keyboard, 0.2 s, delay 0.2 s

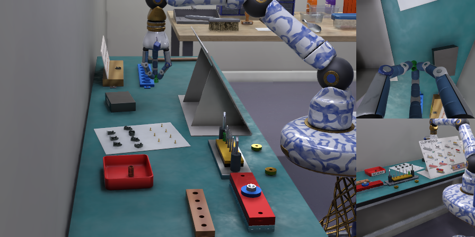R -65 497 1823, -1 100 0, -90 -1 43, 8, tips 0 -16 147, 8 5 147, -9 5 148. Base. Camera 623, 1 34 94, 100 -2 0

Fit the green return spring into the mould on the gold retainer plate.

> x8 B 3 52 0.1
